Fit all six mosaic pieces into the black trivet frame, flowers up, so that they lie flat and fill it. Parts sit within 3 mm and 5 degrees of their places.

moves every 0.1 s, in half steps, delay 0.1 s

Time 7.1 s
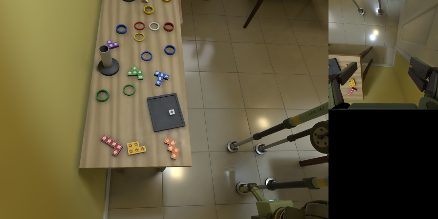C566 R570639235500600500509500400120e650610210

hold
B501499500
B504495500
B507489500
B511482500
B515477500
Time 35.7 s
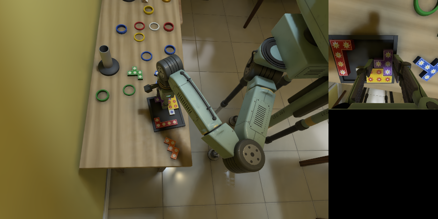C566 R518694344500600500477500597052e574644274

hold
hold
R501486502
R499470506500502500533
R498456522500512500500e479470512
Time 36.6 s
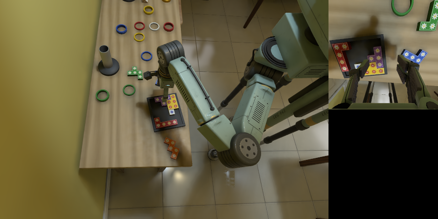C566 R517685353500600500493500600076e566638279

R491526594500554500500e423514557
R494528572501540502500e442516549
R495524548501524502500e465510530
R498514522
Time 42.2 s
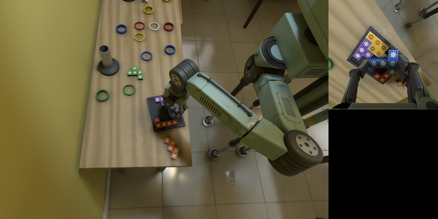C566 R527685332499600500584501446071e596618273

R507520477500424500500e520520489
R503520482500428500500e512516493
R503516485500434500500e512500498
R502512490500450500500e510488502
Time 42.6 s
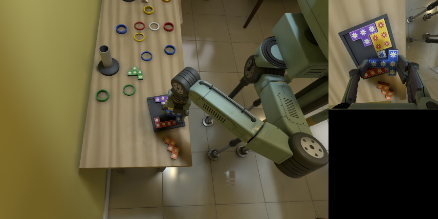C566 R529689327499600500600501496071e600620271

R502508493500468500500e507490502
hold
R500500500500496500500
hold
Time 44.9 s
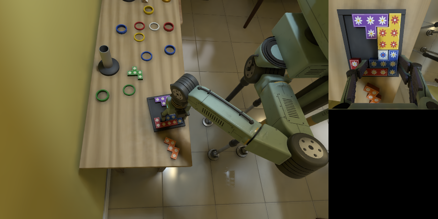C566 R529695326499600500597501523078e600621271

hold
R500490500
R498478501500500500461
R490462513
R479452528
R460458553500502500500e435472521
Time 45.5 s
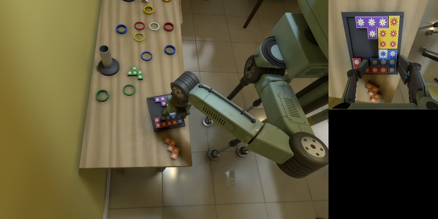C566 R529691326499600500597501523073e600619272

R447476571500504500500e409476530
R435490585500506500500e390482539
R435498588500508500500
R435500588500508500500
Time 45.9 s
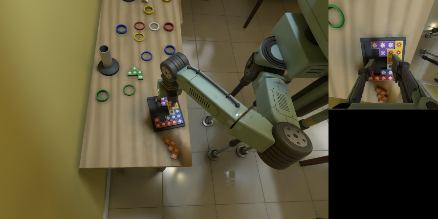C566 R518685340500600500598500520040e583614277

R435500591500508500500
R433506590501508502500e402504561
R432512591501508502500e406508565
R435518585501506502500e416514565
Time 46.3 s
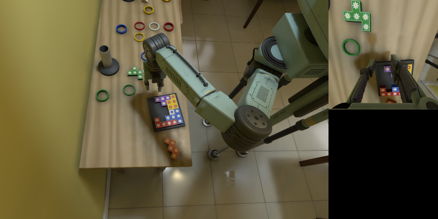C566 R505685358500600499599500514039e561614289

R442524580501504502500e426516565
R455520562501504502500
R472514538
R487506516
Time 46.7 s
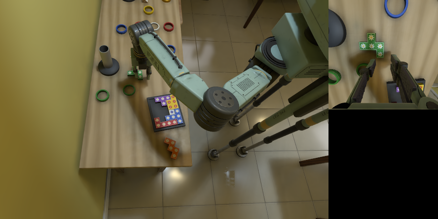C566 R492689374501600500599499511039e545617302

R495502504
hold
hold
R500512500
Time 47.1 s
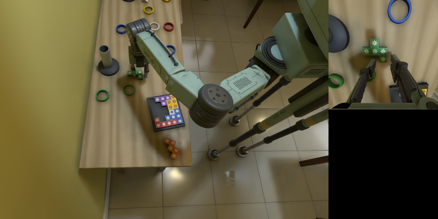C566 R491690376500600500599500510039e543618303

R500524500
R500532500
R500528500500500500474
R500520500
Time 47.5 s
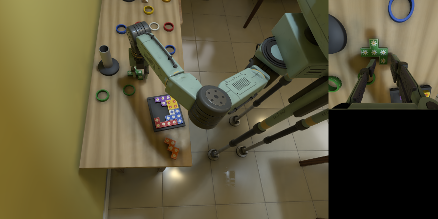C566 R491693376500600500599500510039e542620303

R500510500
hold
hold
hold
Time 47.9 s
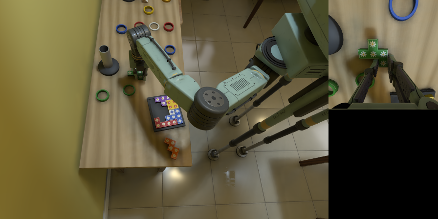C566 R491696376500600500599500510023e542622303

hold
hold
R500494500
R500484500
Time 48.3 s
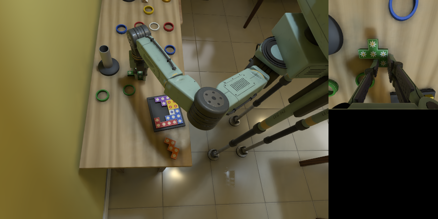C566 R491696376500600500599500510023e542622303

R500472497500504500500
R502462496500514500500e509480498
R504458492500530500500e512482493
R506458485500548500500e516488487
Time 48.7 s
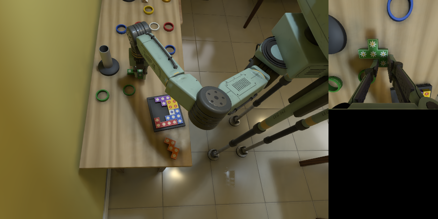C566 R491691376500600500600500506023e543619303

R510468477500562500500
R512476470500570500500
R514488463500574500500
R516496459499576498500e525516467
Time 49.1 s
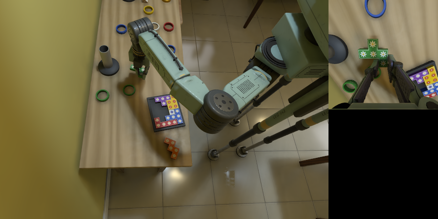C566 R493684372499600500594501466023e547619299

R517500458499576498500e528512467
R517500458500574500500
R517500458500574500500
R516500456500576500500
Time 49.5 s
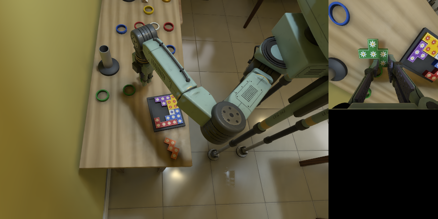C566 R496684363500600500563500422023e552623292

R519500457499578498500e529518472
R517500458500576500500e531516472
R517500458500576500500e531518472
R516500456500576500500e533524471
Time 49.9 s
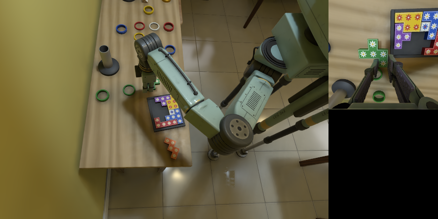C566 R500684354500600500513500401023e559627285

R518502455500576500500e534524472
R519504457499576498500e531520478
R517506458498576501500e534520478
R517510458498576501500e534524478
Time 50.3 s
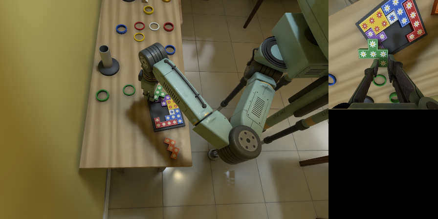C566 R504684345500600501460501408023e566632280

R516516459500576500500e531528481
R514518463499576498500e527526483
R512520470499572498500e524524486
R510516477499566498500
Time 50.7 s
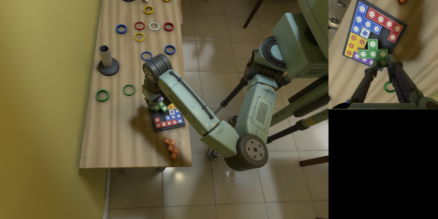C566 R507687337500600501419500442023e573638275

R506512485500548500500
R504508492500530500500
R502504496500514500500
hold
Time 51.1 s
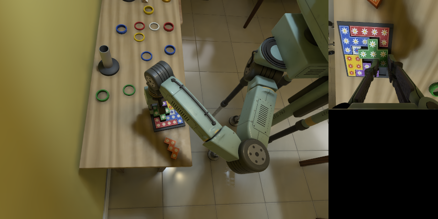C566 R508690333500600501404500473023e576642274

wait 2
R500500500
R500502500
R500506500
R500510500
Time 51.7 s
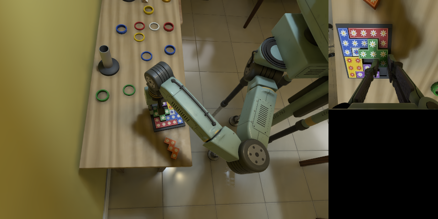C566 R509690333500600500403500477023e576642274

R500512500
R500512500
R501510502
R501510502
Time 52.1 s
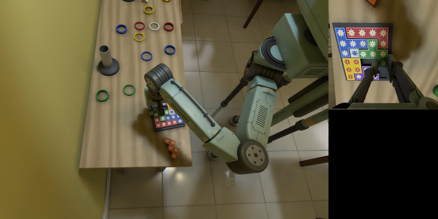C566 R509693333500600500403500477023e576643274

R500508500
hold
hold
hold
R500500500500500500510
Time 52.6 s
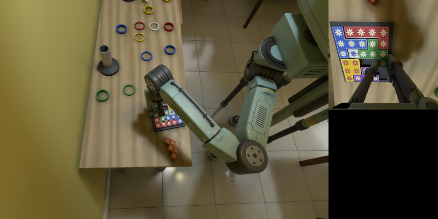C566 R509694333500600500403500477023e576644273

R500500500500500500507
hold
hold
hold
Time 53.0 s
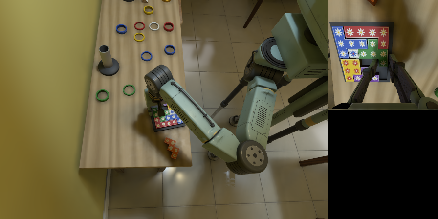C566 R509694333500600501403500477030e576644273

hold
R500496500
R502488499
R502478496500494500500
R502472493500484500533e504478499
R506468488500464500500e515470496
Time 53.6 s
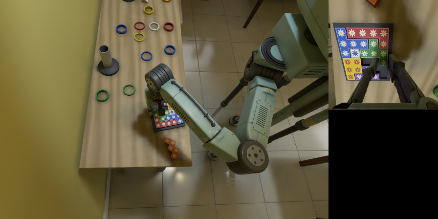C566 R509692333500600500403500475030e576643273

R509468480500446500500
R515476470500434500500
R517480461500426500500
R522492454500424500500e546488486
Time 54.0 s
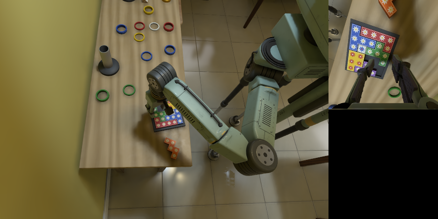C566 R511686329500600500417500444051e580638272

R523498448500422500500e553486486
R523500448500424500500e554486487
R523500448502426499500e549488491
R524500447499424498500
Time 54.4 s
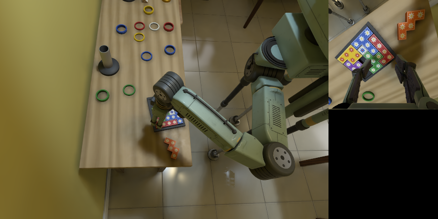C566 R515685319499600500459500409063e591636270

R524500447499424498500
R526500446500422500500
R525502444500422500500e553490496
R524506447500424500500e548484500
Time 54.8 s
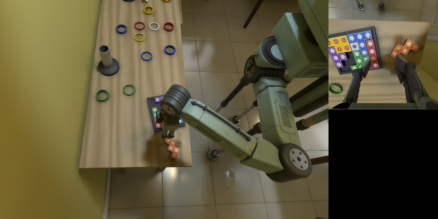C566 R521684308500600500513500401063e601634268

R523510448500424500500
R522512451500422500500
R519516457500424500500
R517516463500428500500e530494502
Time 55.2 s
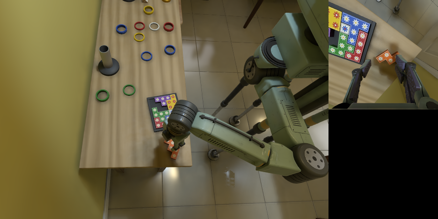C566 R525686297500600500562500422063e611633268

R515516470500434500500e525490503
R509510480500452500500
R506508488500470500500
R502504496499486498500
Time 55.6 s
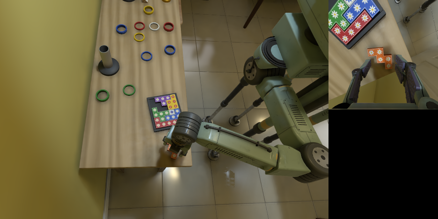C566 R528689291500600500590500455063e616632268

hold
R500500500500500500500
hold
hold
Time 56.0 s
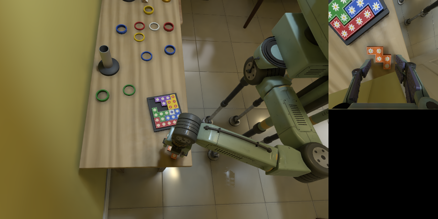C566 R529690290500600500593500464063e616631268

R500510500
R500520500
R500526500
R500524500500500500474
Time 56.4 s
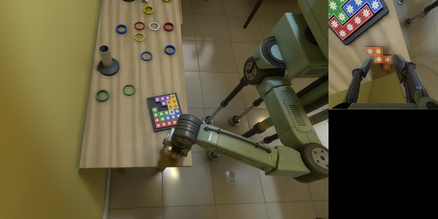C566 R529692290500600500593500464063e617633268

R500518500
R500510500
hold
R500500500
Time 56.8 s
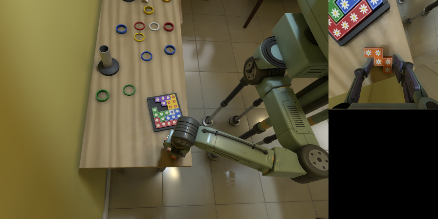C566 R529696290500600500593500464052e616635268

hold
hold
hold
hold
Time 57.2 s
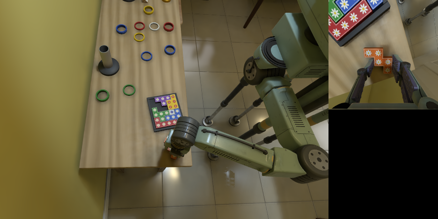C566 R529696290500600500593500464047e616635268

R500492500
R500484500
R500472503500506500500
R498462507500514500500e495476504
R494458515500532500500
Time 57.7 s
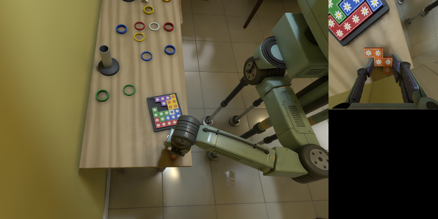C566 R529693290500600500593500462047e616634268

R490458523500550500500
R486468534500564500500
R484476544500574500500e466502499
R481488553500578500500e459504500
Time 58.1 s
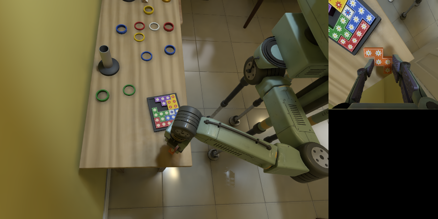C566 R527685295500600500576500435047e613631268

R478498559500578500500e456506500
R478500562500578500500e447512501
R478500562500576500500e448508503
R477500564500578500500
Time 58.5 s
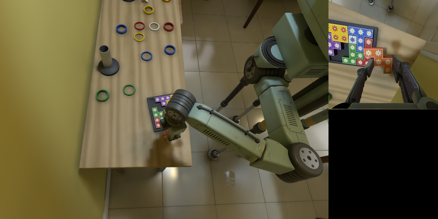C566 R523683306500600500530500405047e604632268

R478500562500576500500
R478500562500576500500
R478502562500576500500e442512511
R478506562500576500500e442510514
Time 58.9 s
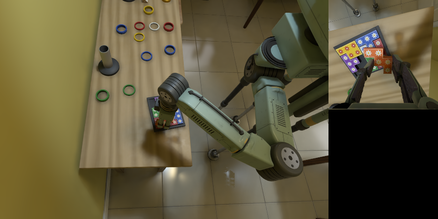C566 R518683319500600500475500403047e592635269

R478510562500578500500e441510516
R480514558502576499500e446516515
R480518552503576500500e450520517
R484520544501574502500e460520514
